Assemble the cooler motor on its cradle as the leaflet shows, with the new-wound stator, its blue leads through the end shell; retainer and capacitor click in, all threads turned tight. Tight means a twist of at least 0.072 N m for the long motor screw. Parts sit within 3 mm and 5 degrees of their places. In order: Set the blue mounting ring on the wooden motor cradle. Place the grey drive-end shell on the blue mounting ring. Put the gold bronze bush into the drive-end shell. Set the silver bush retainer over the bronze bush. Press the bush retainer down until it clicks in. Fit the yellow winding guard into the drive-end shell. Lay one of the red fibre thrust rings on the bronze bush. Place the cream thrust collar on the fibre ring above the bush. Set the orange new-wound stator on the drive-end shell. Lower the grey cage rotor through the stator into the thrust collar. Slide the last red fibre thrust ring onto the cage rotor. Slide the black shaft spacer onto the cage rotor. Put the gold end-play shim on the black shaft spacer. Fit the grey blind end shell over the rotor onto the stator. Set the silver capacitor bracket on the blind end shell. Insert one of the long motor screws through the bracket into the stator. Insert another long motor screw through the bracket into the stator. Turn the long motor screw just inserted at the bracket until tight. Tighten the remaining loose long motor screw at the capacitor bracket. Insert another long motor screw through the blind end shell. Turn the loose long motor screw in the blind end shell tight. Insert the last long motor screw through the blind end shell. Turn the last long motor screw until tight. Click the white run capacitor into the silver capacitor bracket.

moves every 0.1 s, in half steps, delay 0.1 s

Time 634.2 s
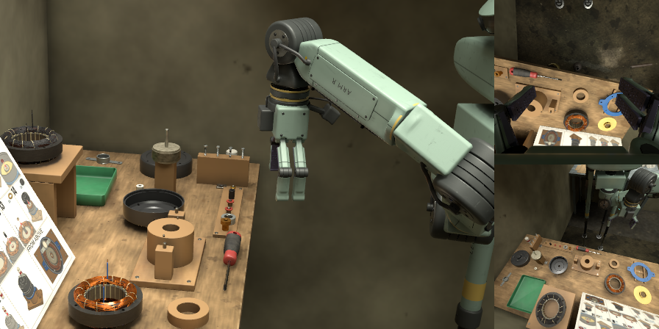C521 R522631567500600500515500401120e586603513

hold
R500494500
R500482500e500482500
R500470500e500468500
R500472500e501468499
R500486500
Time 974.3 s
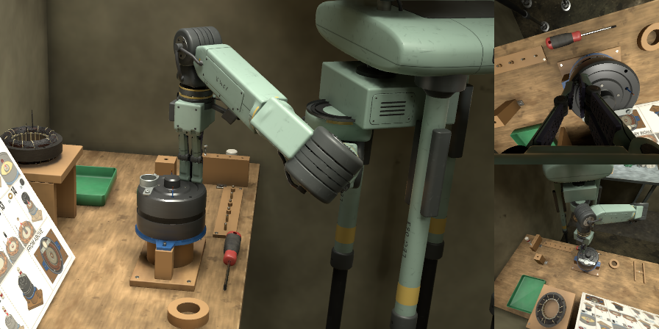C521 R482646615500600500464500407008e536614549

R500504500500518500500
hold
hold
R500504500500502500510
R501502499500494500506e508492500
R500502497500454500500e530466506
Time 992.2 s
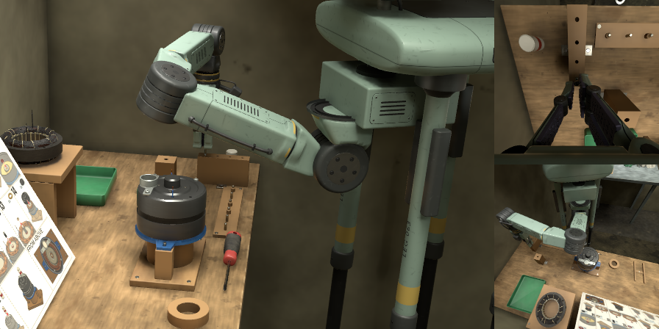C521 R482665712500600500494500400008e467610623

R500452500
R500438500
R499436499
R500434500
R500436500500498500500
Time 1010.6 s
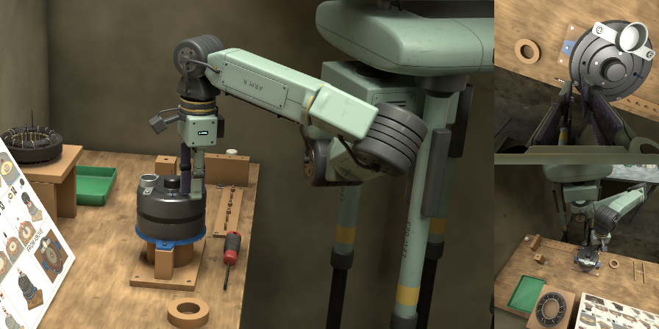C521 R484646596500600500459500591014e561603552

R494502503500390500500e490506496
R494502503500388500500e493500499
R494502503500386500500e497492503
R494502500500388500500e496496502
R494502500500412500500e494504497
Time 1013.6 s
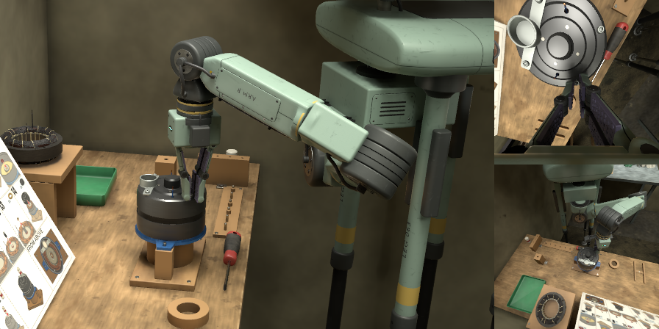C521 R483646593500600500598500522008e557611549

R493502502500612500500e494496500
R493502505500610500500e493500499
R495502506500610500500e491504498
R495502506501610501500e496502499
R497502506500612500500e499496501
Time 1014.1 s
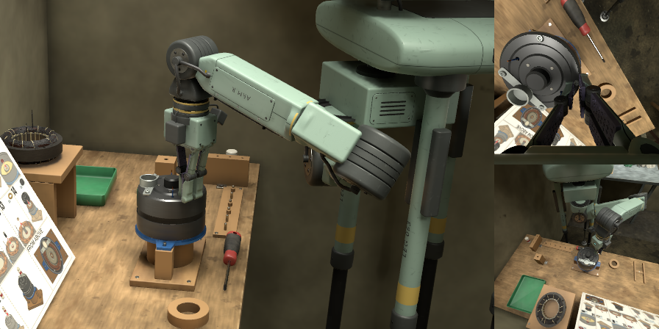C521 R481646593500600500568500427008e554611548

R499502507500610500500e491508498
R499502507500610500500e491508498
R500502506501576499500
R500502503500528500500e499502499
hold
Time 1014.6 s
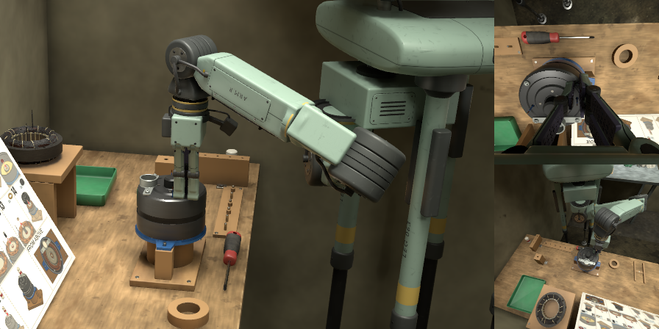C521 R480646595500600500490500401008e552612548

hold
R500502500501500499506
hold
R500500500
hold
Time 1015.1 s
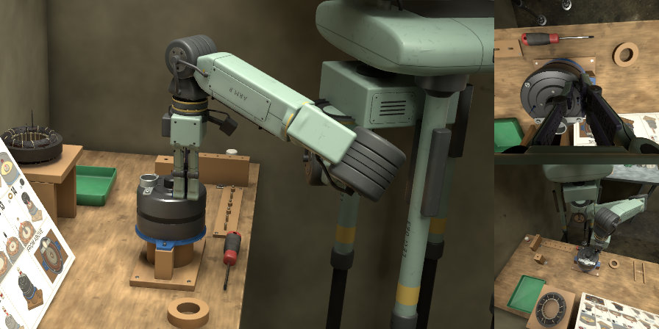C521 R480646595500600500489500401013e553612548

R501502499500498500500
R500502497500466500500
R501502496500422500500e532456518
R503502494500396500500
R504502493500390500500e526464519
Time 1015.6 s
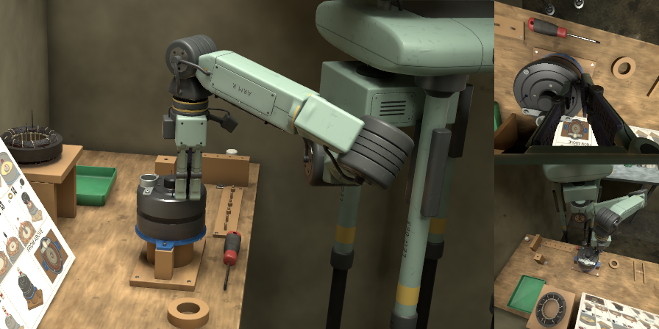C521 R481646594500600500526500403014e556608550

R503502494500388500500e512490505
R503500494500388500500e509496502
R504500496500390500500e506504500
R507502495500390500500e507506498
R507502498500392500500e504506498
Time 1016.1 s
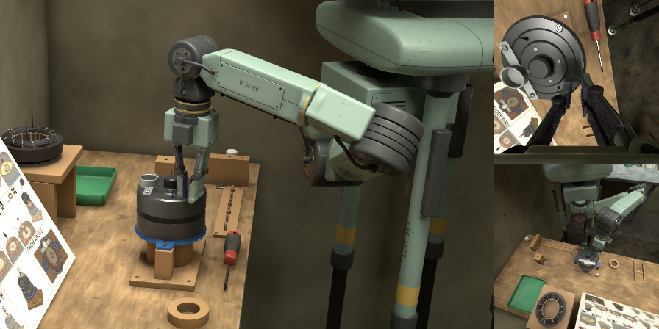C521 R482646593500600500596500474014e560603552

R507502498500390500500e504504498
R504502501500390500500e504498501
R504502504500388500500e503500500
R503502506500388500500e501500501
R503502506500390500500e500500500
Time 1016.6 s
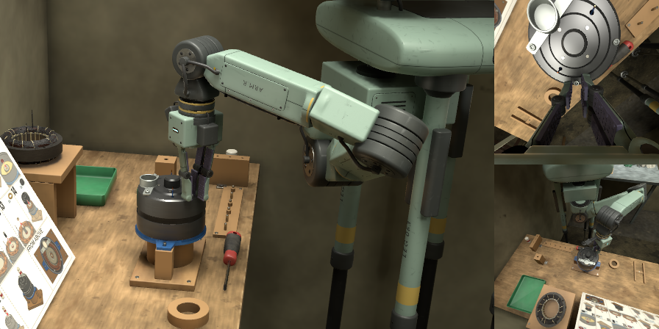C521 R483646594500600500572500569014e561604552

R503502506500388500500e500500500
R500502506500390500500e494504497
R500502506500388500500e497498500
R497502506500390500500e494500500
R497502506500388500500e494500500
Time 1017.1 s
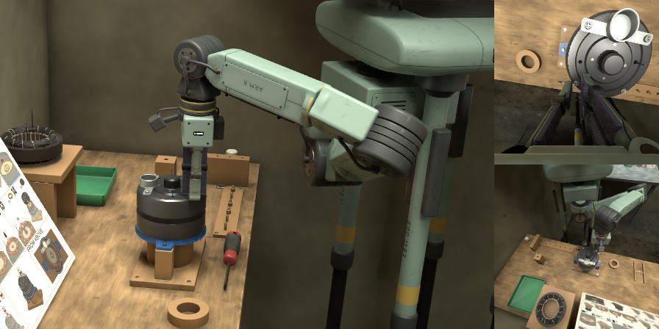C521 R484646595500600500477500597014e561604552

R495502506500390500500e493500499
R495502506500388500500e494496500
R494502503500388500500e491502498
R494502500500388500500e494500500
R494502500500390500500e497494503
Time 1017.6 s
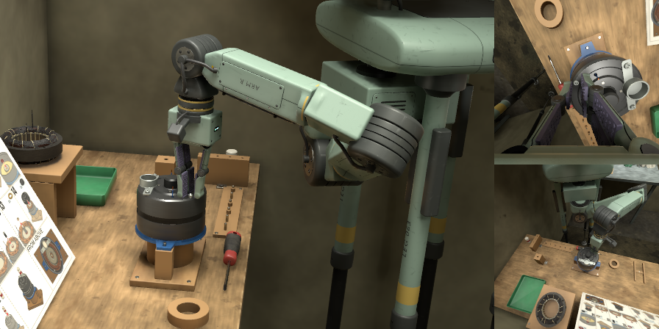C521 R483646596500600500405500530014e559603552

R496502499500422500500
R497502500500466500500
hold
R499502501500500500500
hold
R500502500500500500493
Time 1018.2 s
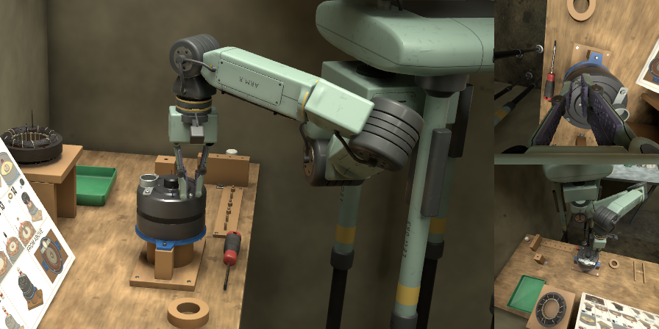C521 R482646596500600500401500485014e560601553

hold
hold
hold
R500500500500502500500
R501500501500534500500
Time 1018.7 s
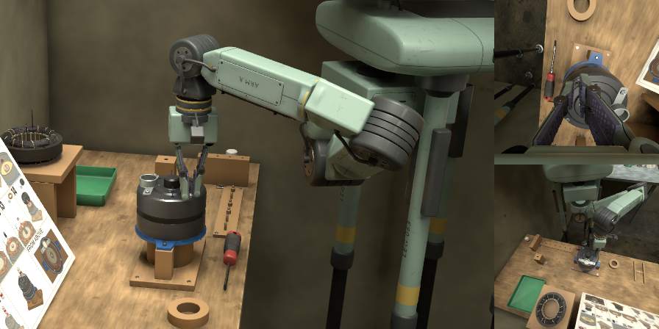C521 R482646596500600500401500485008e560601553

R504500501500578500500e476554473
R506500500500604500500e472562471
R506502497500612500500e485540484
R504502496500610500500e500514494
R504502496501610499500e504504498
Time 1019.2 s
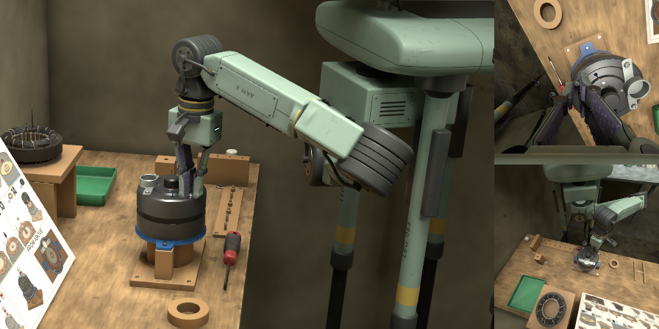C521 R483646596500600500414500552008e555611549

R503502494501612499500e509496502
R503502494500612500500e507500501
R500502494500612500500e501504499
R500502494500612500500e501504499
R497502494500610500500e506494503
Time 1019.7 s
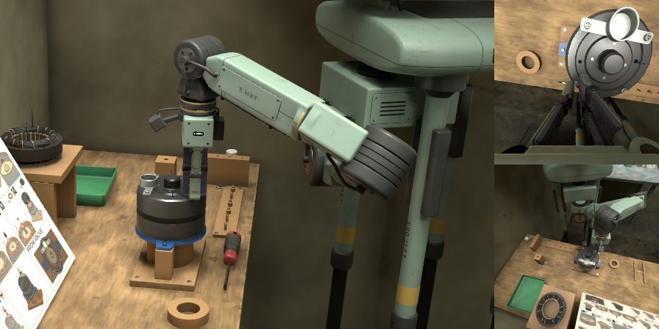C521 R484646595500600500500500600008e557611548

R497502494500608500500e503494503
R496502496500612500500e496504499
R494502497500610500500e493508496
R494502497500610500500e497500500
R493502499500610500500e496496502
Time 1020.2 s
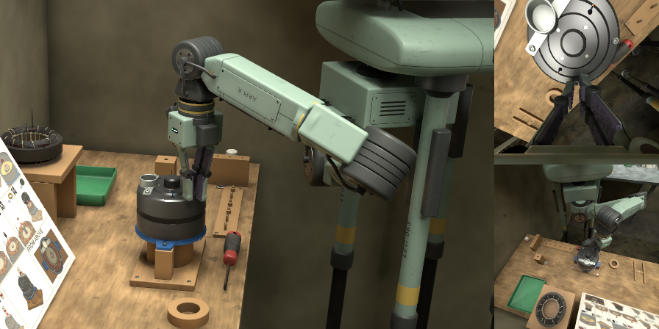C521 R483646593500600500586500551008e557612548

R493502502500612500500e493502499
R493502502500610500500e490504499
R494502503500612500500e494498500
R494502503500612500500e496494502
R496502504500610500500e493502499
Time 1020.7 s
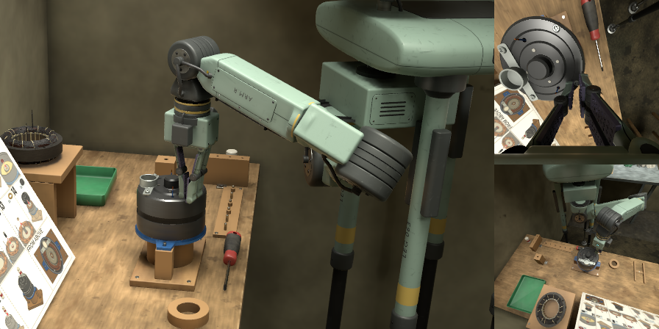C521 R481646593500600500588500452008e555612548

R496502507500612500500e490504499
R497502506500610500500e496498502
R499502507500610500500e486514495
R499502504500576500500
R500502503500536500500
